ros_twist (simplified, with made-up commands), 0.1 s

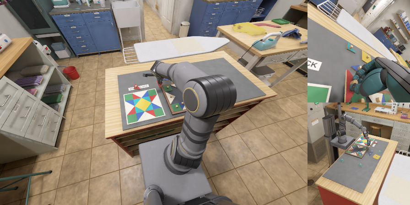R 514 -30 76, 3 -1 -100, 86 -51 3, 8, tips 13 29 105, 18 50 105, 3 48 105. Base. Head -14 54. Camera 10 141 574, 56 -14 -81, -25 -97 0

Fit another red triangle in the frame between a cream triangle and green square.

twist: {linear: {x: -0.129, y: -0.063, z: -0.002}, angular: {x: 0.01, y: 0.00, z: -0.69}}
gripper: {position: 0.000}
thumb: {thumb_x: 0.000, thumb_y: 0.000, thumb_z: 0.000}
index: {index_x: 0.000, index_y: 0.000, index_z: 0.000}
middle: {middle_x: 0.000, middle_y: 0.000, middle_z: 0.000}
cmd_vel: {linear: {x: 0.000, y: 0.000}, angular: {z: 0.00}}
head: {pan: 0.00, tilt: 0.00}
